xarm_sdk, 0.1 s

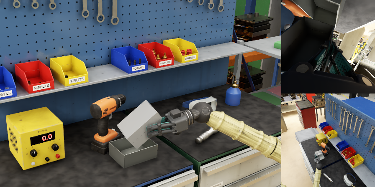R 607 -557 142, 82 55 -17, -57 82 -10, 3. Camera 383 798 877, 18 -90 -39, -98 -20 2
arm.set_servo_cartesian([606.7, -557.4, 142.5, -150.9, 78.5, -116.5])
arm.set_gripper_position(20)

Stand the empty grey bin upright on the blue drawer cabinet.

arm.set_servo_cartesian([605.6, -547.3, 151.1, -141.4, 69.4, -105.0])
arm.set_gripper_position(4)
